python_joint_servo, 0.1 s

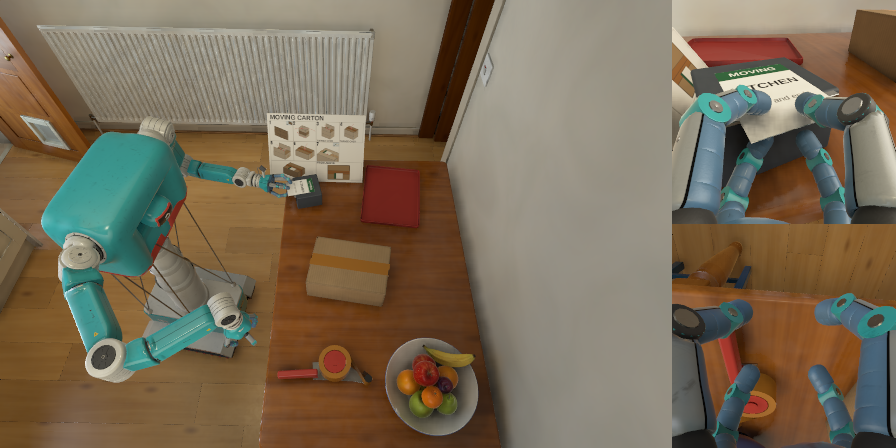R joints 69 65 -57 94 86 -90 -17, 513 -325 930, 7 3 -100, 51 86 6, 59, tips 0 -37 123, 36 0 123, 0 36 123, -36 0 123. L joints -13 19 -2 110 -154 3 -51, 473 353 821, 100 -8 1, -6 -69 72, 27, tips 0 20 123, 21 0 123, 0 -21 123, -22 0 124. Torso joints 404. Base. Camera 850 -660 2129, -9 55 -83, 98 18 1
right.servo_j([1.199, 1.132, -0.994, 1.636, 1.509, -1.573, -0.297])
right.gripper.move(0.059)
right.move_thumb(0.000, -0.037, 0.123)
right.move_index(0.036, 0.000, 0.123)
right.move_middle(0.000, 0.036, 0.123)
right.move_ring(-0.036, 0.000, 0.123)
left.servo_j([-0.227, 0.331, -0.033, 1.918, -2.692, 0.058, -0.893])
left.gripper.move(0.027)
left.move_thumb(0.000, 0.020, 0.123)
left.move_index(0.021, 0.000, 0.123)
left.move_middle(0.000, -0.021, 0.123)
left.move_ring(-0.022, 0.000, 0.124)
torso.move(0.404)
base.move(0.000, 0.000, 0.000)

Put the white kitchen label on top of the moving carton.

right.move_index(0.037, 0.000, 0.123)
left.servo_j([-0.218, 0.327, -0.032, 1.913, -2.693, 0.064, -0.895])
left.gripper.move(0.019)
left.move_thumb(0.000, 0.014, 0.121)
left.move_index(0.014, 0.000, 0.120)
left.move_middle(0.000, -0.013, 0.120)
left.move_ring(-0.014, 0.000, 0.121)
